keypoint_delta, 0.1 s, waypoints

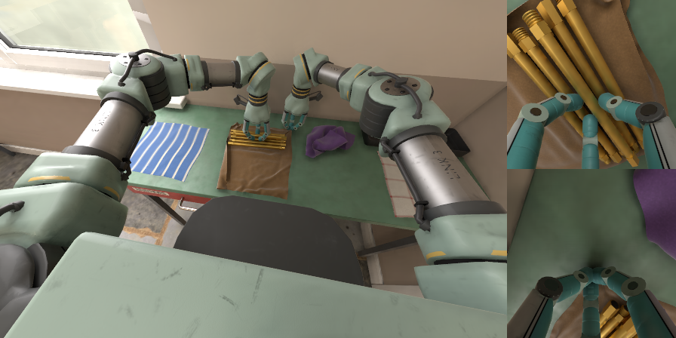R 157 484 538, 0 100 3, -15 3 -99, 0, tips 0 -5 148, 5 4 147, -9 4 148. L 14 474 476, 0 100 0, 14 0 99, 20, tips 0 18 148, 15 -11 148, -15 -10 148. Base. Head 10 56. Camera 1243, 0 83 56, 100 0 0

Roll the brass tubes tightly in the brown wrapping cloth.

R500499500508499548493502451t500532475i465478463m538478463 L500501500498500491501500509t500495496i494506495m506505495 B501500500 E498500
